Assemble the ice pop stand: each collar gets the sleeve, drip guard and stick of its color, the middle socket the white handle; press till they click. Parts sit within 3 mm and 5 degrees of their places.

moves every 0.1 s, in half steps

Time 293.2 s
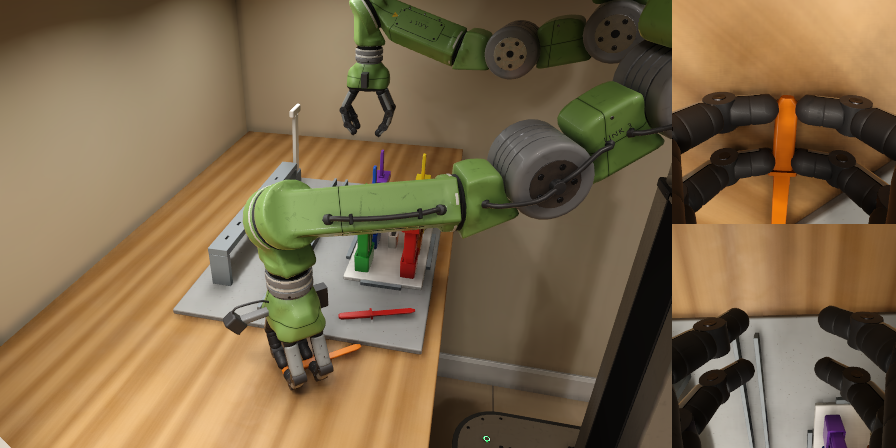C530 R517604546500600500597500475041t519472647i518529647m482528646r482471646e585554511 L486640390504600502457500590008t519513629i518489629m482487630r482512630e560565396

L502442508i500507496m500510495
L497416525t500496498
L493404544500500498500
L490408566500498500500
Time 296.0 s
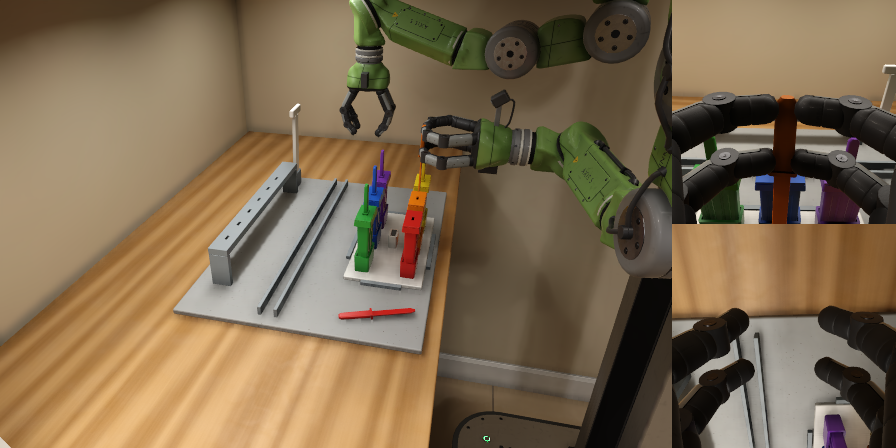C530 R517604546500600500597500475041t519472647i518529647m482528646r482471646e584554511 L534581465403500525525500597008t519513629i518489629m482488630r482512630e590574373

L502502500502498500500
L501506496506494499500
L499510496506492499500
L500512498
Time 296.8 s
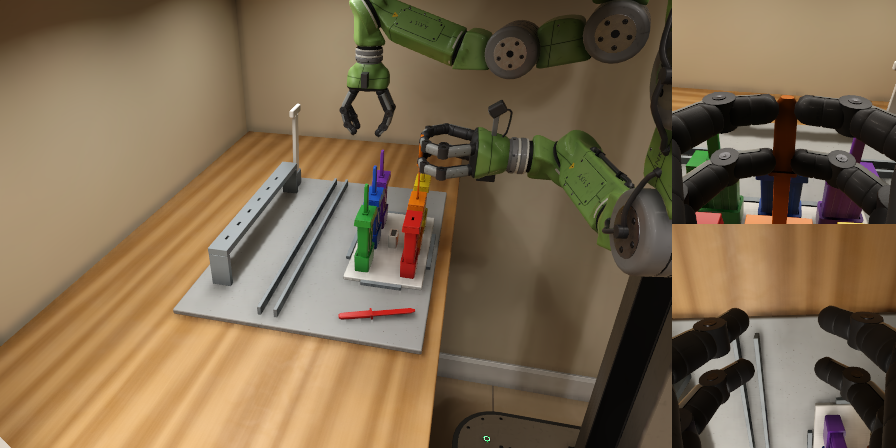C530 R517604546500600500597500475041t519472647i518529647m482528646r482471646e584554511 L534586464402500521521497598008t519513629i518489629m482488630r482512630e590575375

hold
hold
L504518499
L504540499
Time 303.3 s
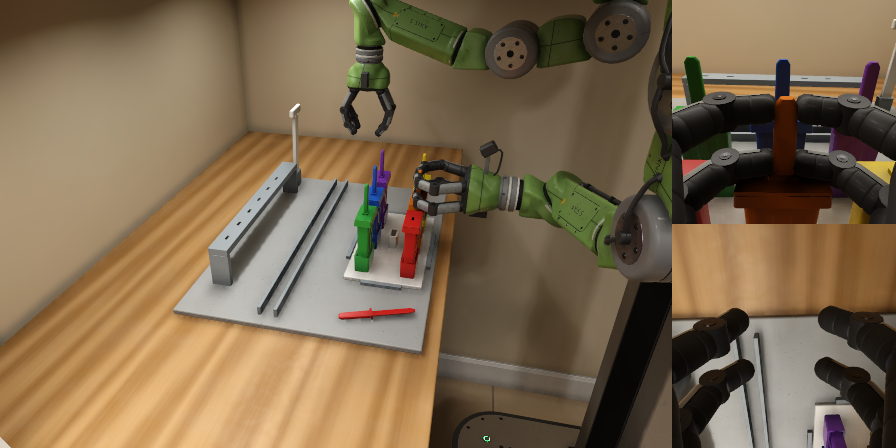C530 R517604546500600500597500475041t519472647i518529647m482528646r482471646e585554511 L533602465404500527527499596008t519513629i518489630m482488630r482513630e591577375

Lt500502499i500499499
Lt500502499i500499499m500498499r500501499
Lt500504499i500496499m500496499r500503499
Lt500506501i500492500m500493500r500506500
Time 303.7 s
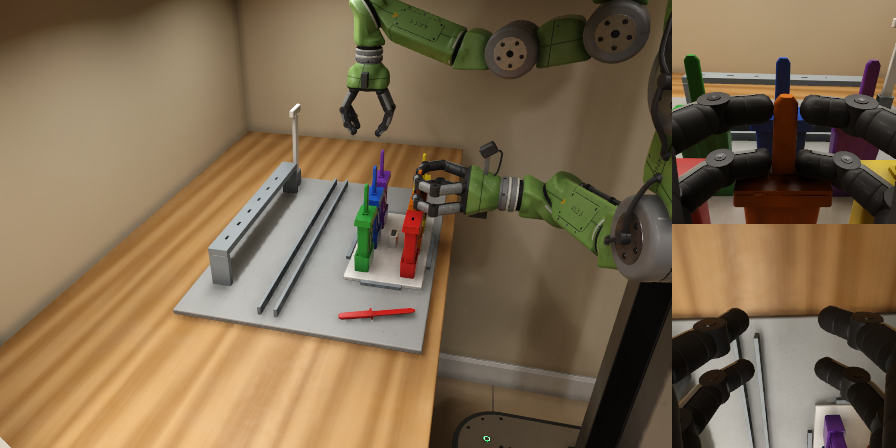C530 R517604546500600500597500475041t519472647i518529647m482528646r482471646e584554511 L533602465404501527527499596015t519517628i518486629m482485629r482516629e591577375

Lt500504502i500493501m500493501r500507501
Lm500493502
L503502495i500499501m500494502r500502501
L514498491m500494502r500500501
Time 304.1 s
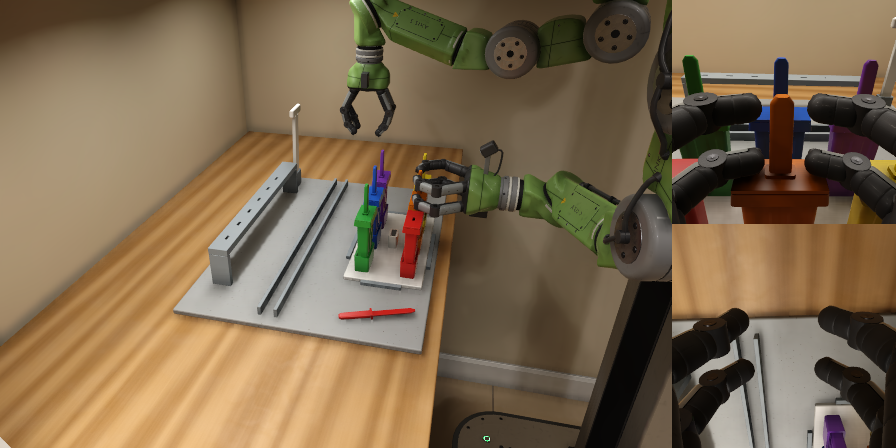C530 R517604547500600499597500475041t519472647i518529647m482528646r482471646e584554511 L533602465404501526526500596024t519520631i518480630m482480630r482521630e591577375

L530494485500500500500
L531484475498500492500r500499500
L524476458498500480500m500502500
L495480440496498462500m500503499
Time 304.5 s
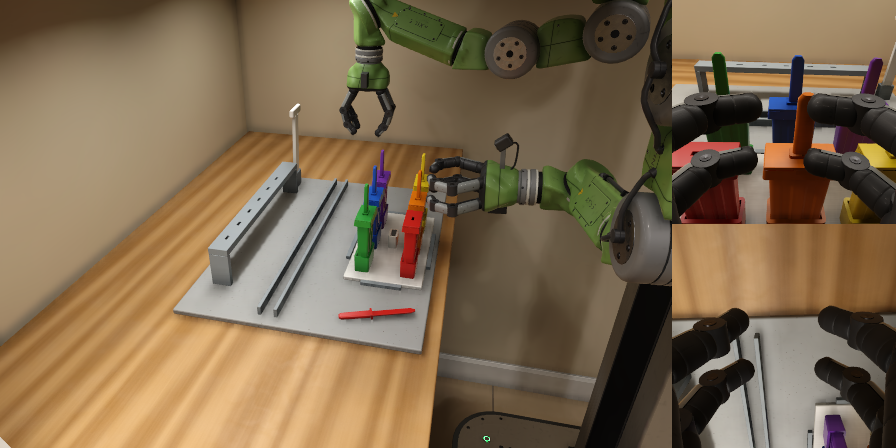C530 R517604546500600499597500475041t519472647i518529647m482528646r482471646e584554511 L538599458404512527527498596024t519520631i518480630m482477631r482520631e587574369

L462488428492498442500m500504499
L450492429490498435500e602456433
L458490439493496438500e630480484
L462490449494496444500
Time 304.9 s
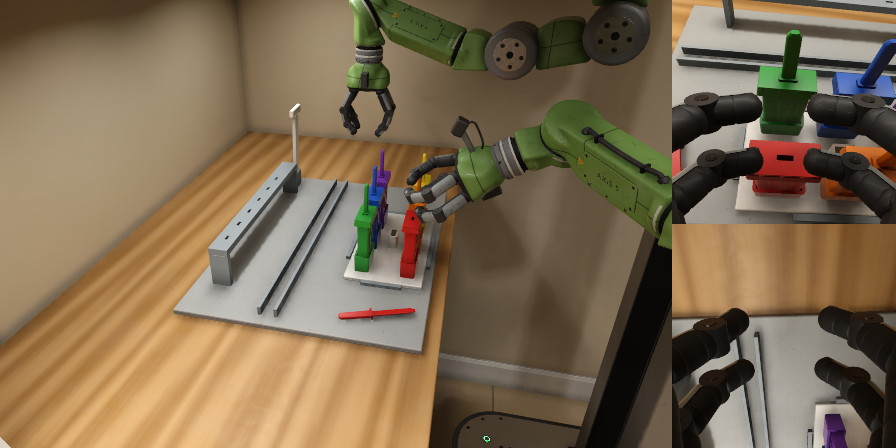C530 R517604546500600500597500475041t519472647i518529647m482528646r482471646e584554511 L528599443420555522522493597023t519520631i518480630m482480630r482520631e605566357

L461492451492496444500
L457496452491494440500
L455498450488494435500
L453498451488494435500
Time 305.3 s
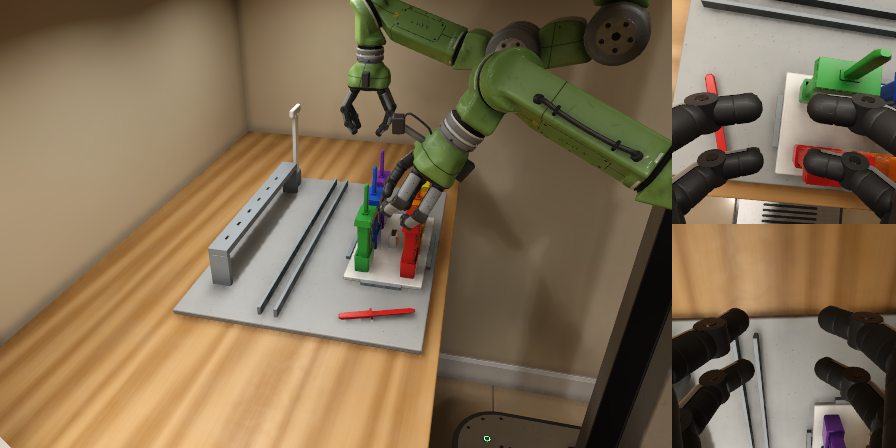C530 R518604547500600500597500475041t519472647i518529647m482528646r482471646e584554511 L520599432451586514514492599023t519520631i518480630m482480630r482520630e616567383

L453496451489494437500
L454498448487492437500e360486573
Re500500500 L453508445485490442500e361476550
L449524442487490448500
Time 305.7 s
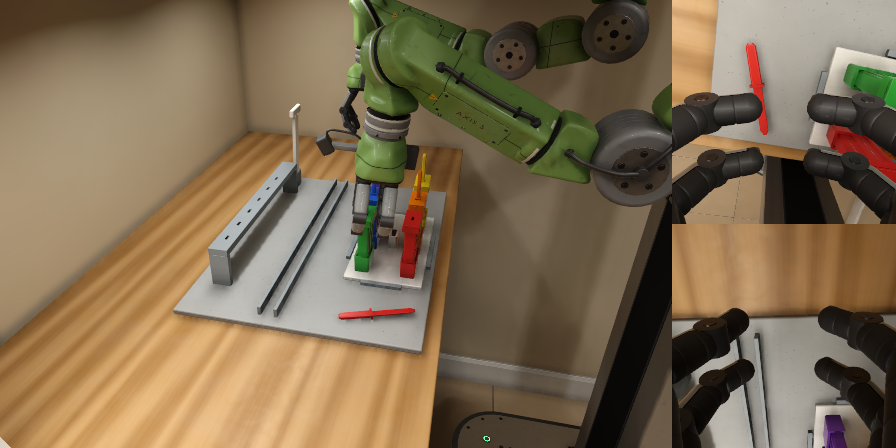C530 R517604546500600500597500475041t519472647i518529647m482528646r482471646e584554511 L510600421493600504506497600023t519520631i518480630m482480630r482520630e589563400

L463554451490488465500
L483588471495486487500
L497604486498486498500
L503602495498490500500
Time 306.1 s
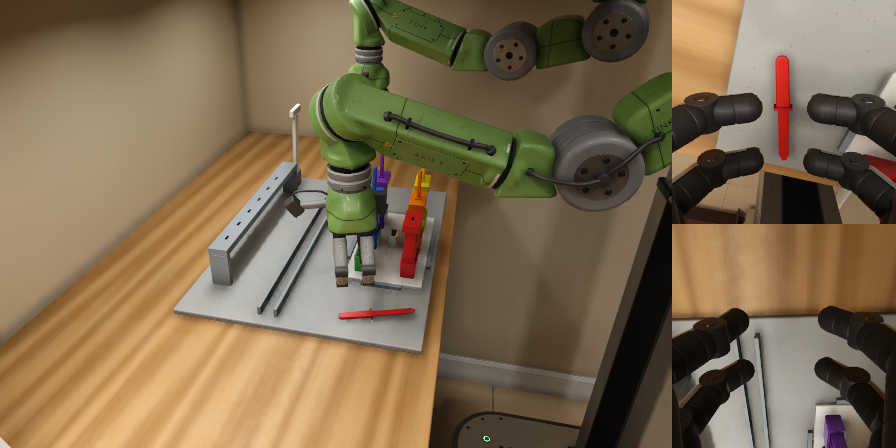C530 R517604546500600500597500475041t519472647i518529647m482528646r482471646e585554511 L506619415505600501496499600023t519520631i518480630m482480630r482520630e578566401

L504586499498492502500
L504568501
L504542501
hold
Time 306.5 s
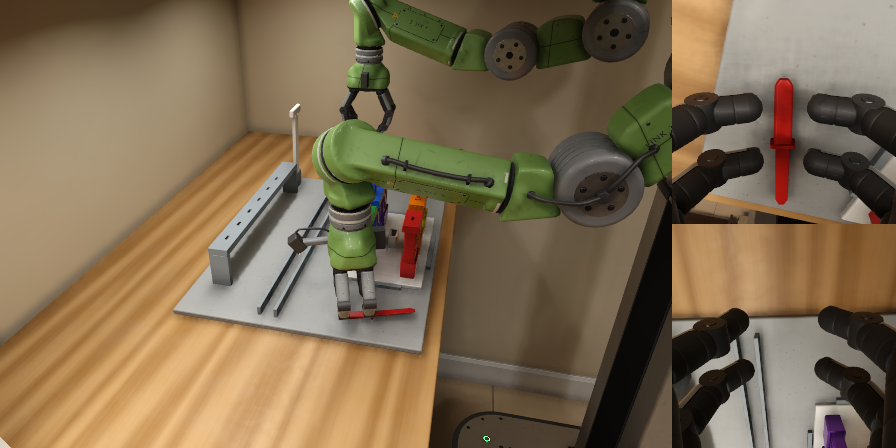C530 R517604546500600500597500475041t519472647i518529647m482528646r482471646e585554511 L506631415504600501493500600023t519520631i518480630m482480630r482520630e579571401

L502502500
hold
hold
L504510499500498500500
L504526499498498500500
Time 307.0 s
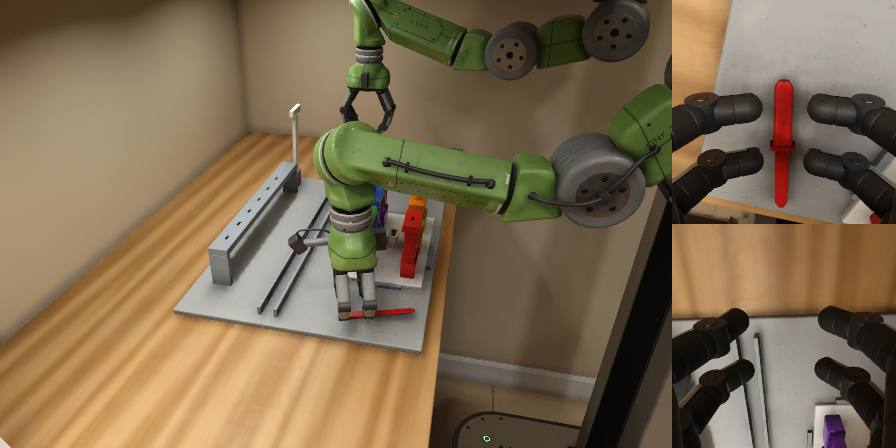C530 R517604546500600500597500475041t519472647i518529647m482528646r482471646e585554511 L506632415504600501493500600023t519520631i518480630m482480630r482520630e580571401

L502528500
L502522500
L502516500
L502508500
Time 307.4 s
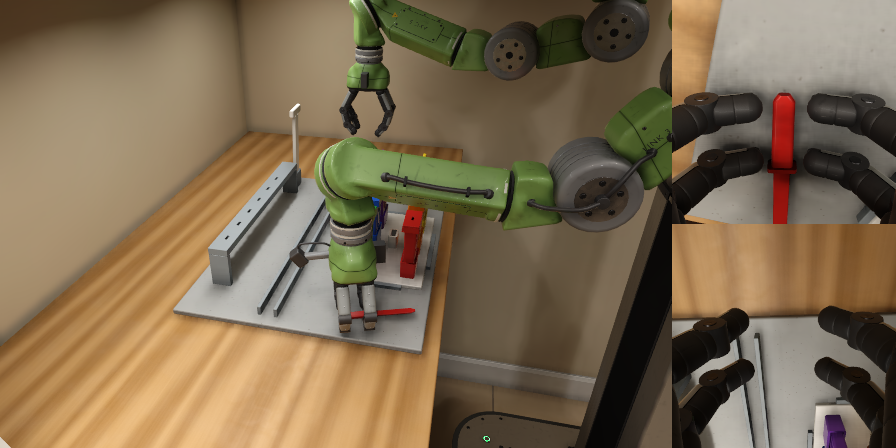C530 R517604546500600500597500475041t519472647i518529647m482528646r482471646e585554511 L506637415504600500492500600023t519520630i518480630m482480630r482520630e580573401

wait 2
Lt499501501
hold
Lm500501500r500499500
Lt500496500i500504500m500505500r500495500
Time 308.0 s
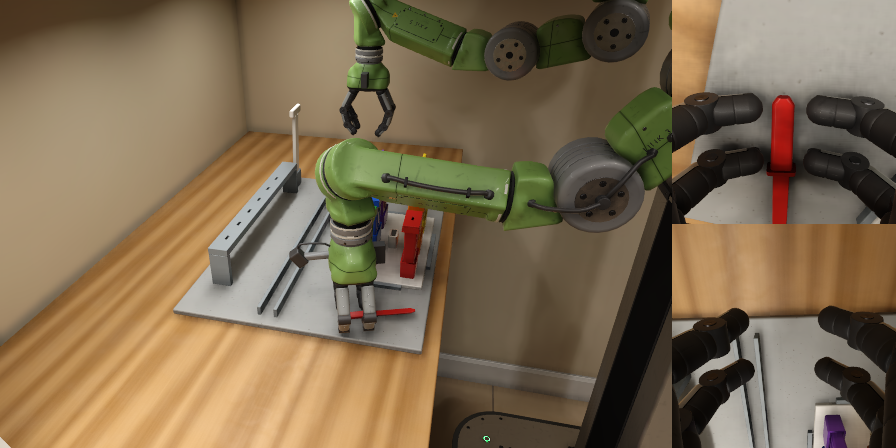C530 R517604546500600500597500475041t519472647i518529647m482528646r482471646e584554511 L506637415503600500492500600023t518519630i518480630m482480630r482520630e580573401

hold
Li500504500m500505500r500495500
L503502497t500497500i500504500m500505500r500495500
Li500504500m500505500r500495500
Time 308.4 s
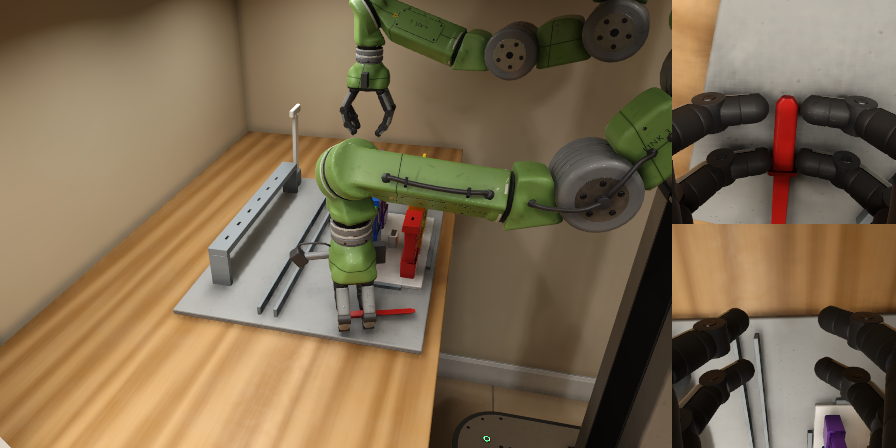C530 R517604546500600500597500475041t519472647i518529647m482528646r482471646e585554511 L506637415503600500492500600016t518516630i518484630m482486630r482515631e580573401

Lt500497501i500504501m500505500r500495500
Lt500497501i500504501m500499500r500501500
Lt500496500i500505500r500501499
Lt500501500i500505500
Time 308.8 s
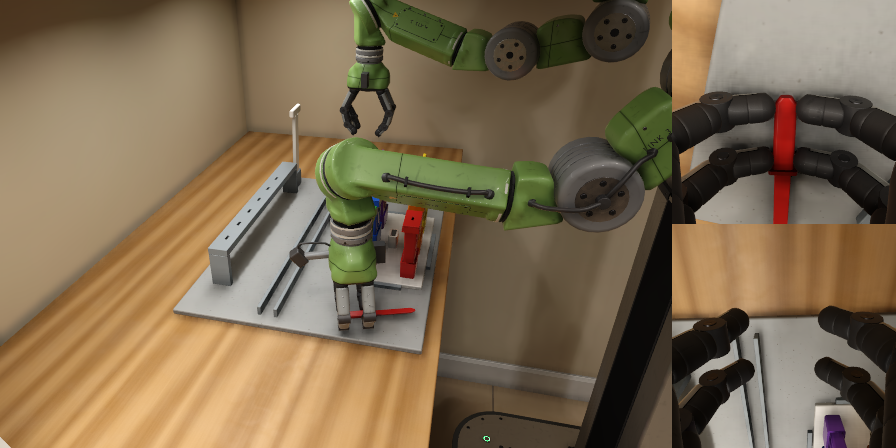C530 R517604546500600500597500475041t519472647i518529647m482528646r482471646e585554511 L506637415503600500492500600010t518513631i518487631m482486631r482514631e580573401

Lt500499499i500503498m500505498r500495498
L504504499t500497497i500506496m500509496r500491496
Lt500493496i500509494m500512494r500488494
L505482503i500509495r500489495
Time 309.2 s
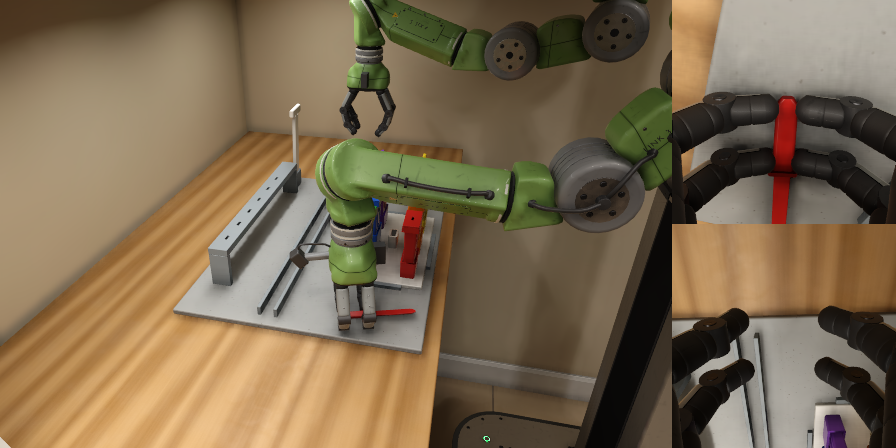C530 R517604546500600500597500475041t519472647i518529647m482528646r482471646e584554511 L506637415503600500492500600008t518513629i518489629m482488630r482513630e580573401

L510454506500502500500t500494498
L516426517500506500500
L527408529502510500500
L533402540502514500500
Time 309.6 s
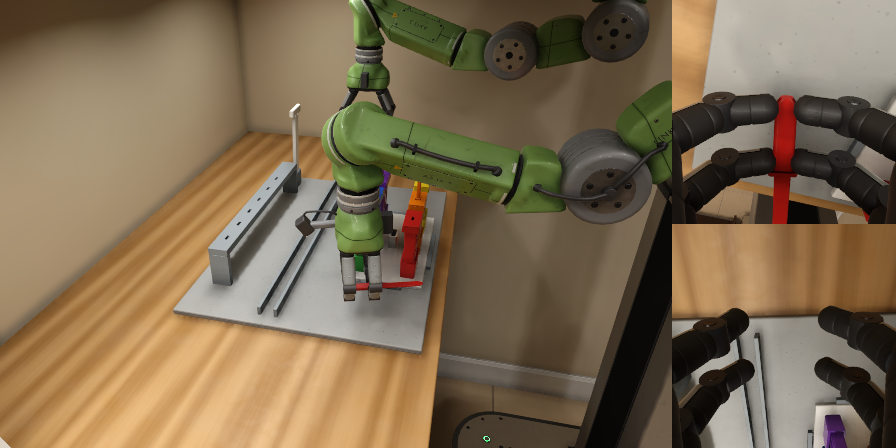C530 R517604546500600500597500475041t519472647i518529647m482528646r482471646e585554511 L509623419503600500496500600007t518512630i518489630m482488630r482512630e582569401

L536404545500514502500
L533420540505512522500
L531438530510512545500
L532446526513510561500
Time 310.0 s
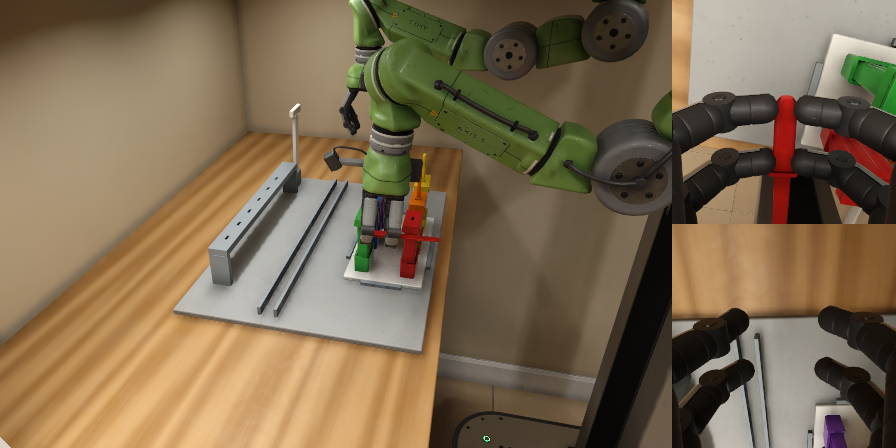C530 R517604547500600499597499475041t519472647i518529647m482528646r482471646e584554511 L515606427486599504507497600007t518512630i518489630m482488630r482512630e593567399

L534444525516510572500
L535440527517510580500
L533436530516508583500
L531436532516506583500
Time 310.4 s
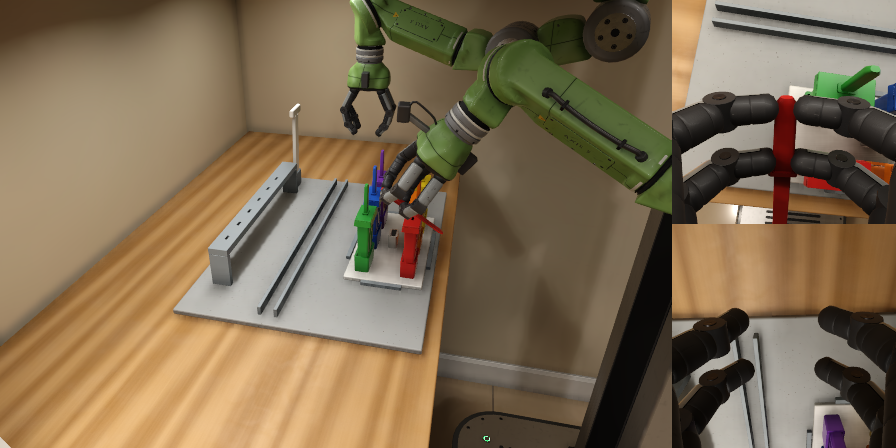C530 R518604546500600499597500475041t519472647i518529647m482528646r482471646e584554511 L521592434435575515516494599007t518512630i518489630m482488630r482512630e618568378

L530438534513508581500
L530440536511508578500
L532450542510506576500
L532466544511504571500
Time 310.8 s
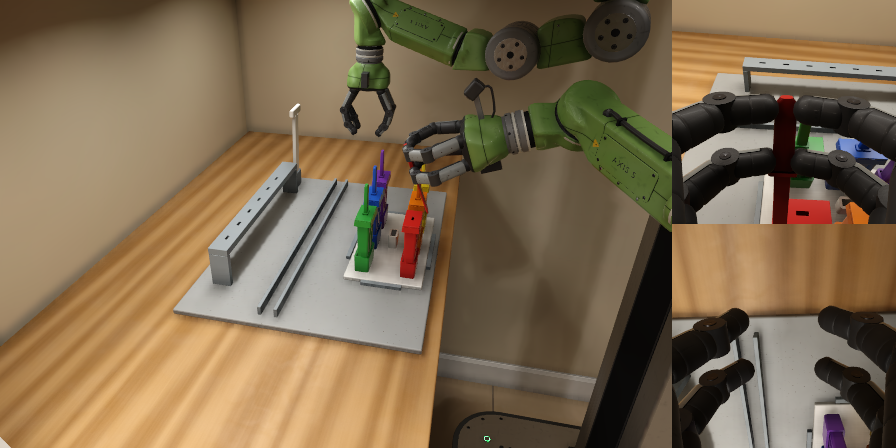C530 R517604546500600500597500475041t519472647i518529647m482528646r482471646e584554511 L526579441407527523523497597007t518512630i518489630m482488630r482512630e603565352

L524500534507504554500
L514530517505502532500
L510526506501500516500
hold
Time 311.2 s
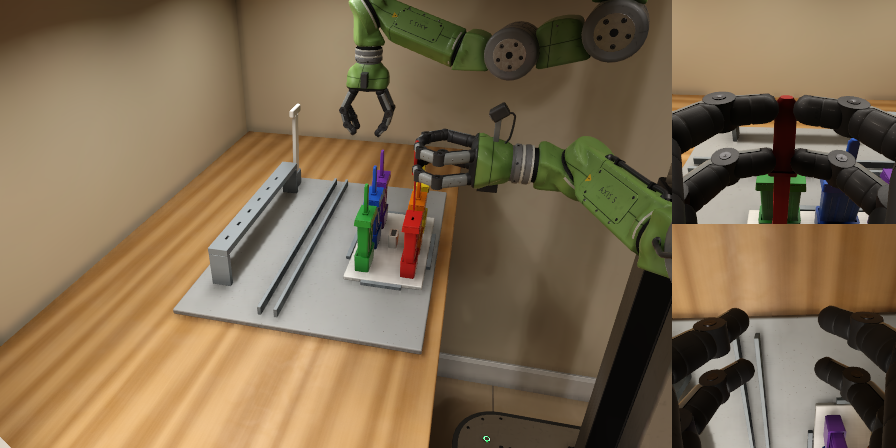C530 R517604546500600500597500475041t519472647i518529647m482528646r482471646e584554511 L529581446403500525525500597007t518512630i518489630m482488630r482512630e593569354

hold
hold
L500500498
hold
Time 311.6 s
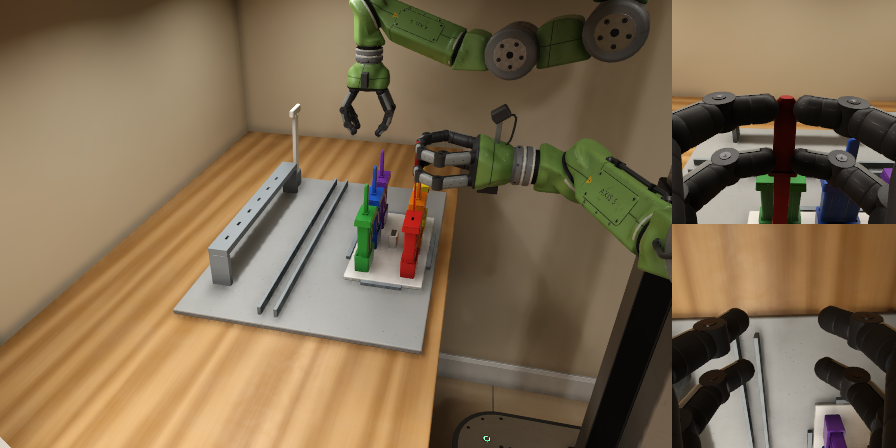C530 R517604546500600500597500475041t519472647i518529647m482528646r482471646e584554511 L529581446403500525525500597007t518512630i518489630m482488630r482512630e594569354

L504502499502500502500
L503506497505500503500
L503510497504498501500
L502514498
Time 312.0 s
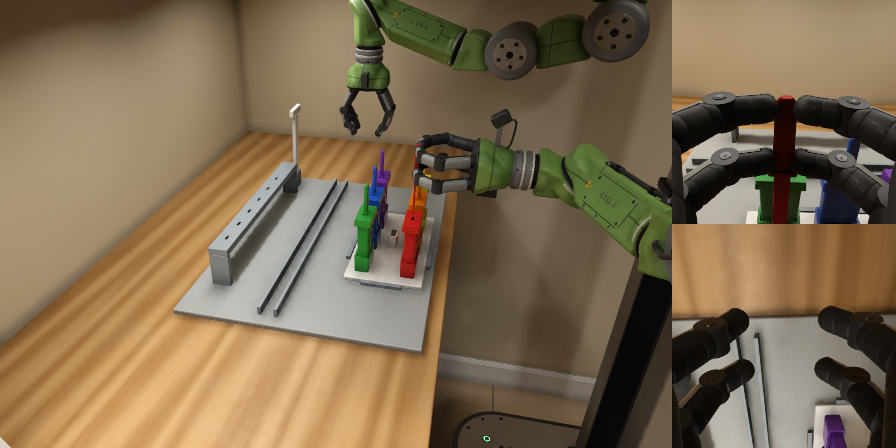C530 R517604546500600500597500475041t519472647i518529647m482528646r482471646e584554511 L529583445403498524524498597007t518512630i518489630m482488630r482512630e593569355

L502514500
L502514500i500509496r500489494
L502510500
hold
